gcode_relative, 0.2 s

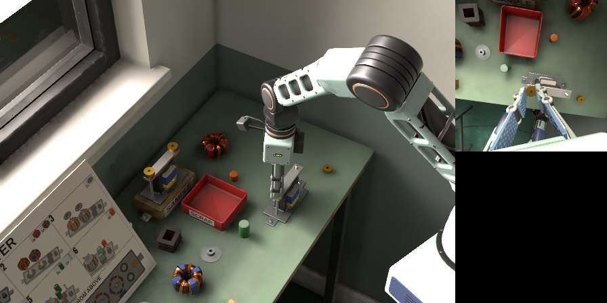R 445 146 867, 1 1 -100, 70 -72 0, 22. Camera -369 867 2120, 56 -40 -72, -61 -80 -3

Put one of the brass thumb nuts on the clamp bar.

G91 G1 X-0.7 Y-1.2 Z-2.0 A-0.6 B0.4 C8.4 S37.5
